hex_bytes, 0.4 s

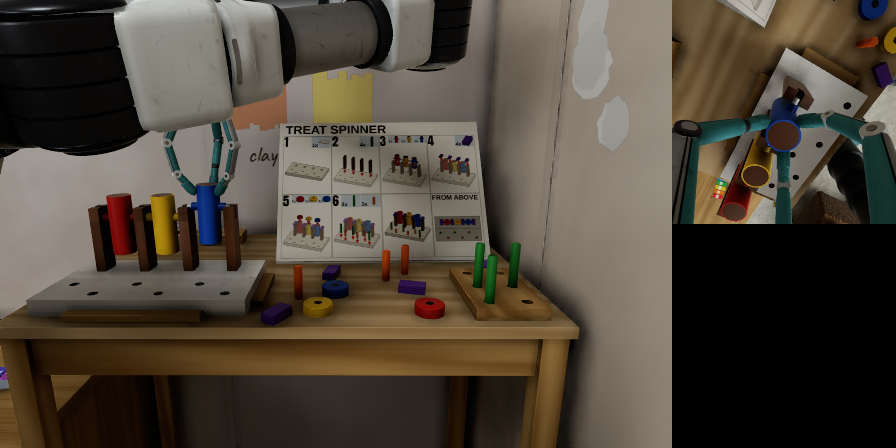R -214 120 739, -4 100 -1, -4 -1 -100, 33, tips 0 -23 199, 19 10 198, -21 11 199. Camera 287, 0 24 97, 100 1 0

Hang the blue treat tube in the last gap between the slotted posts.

7FA7FE884812838800E69800800800800800800800800800
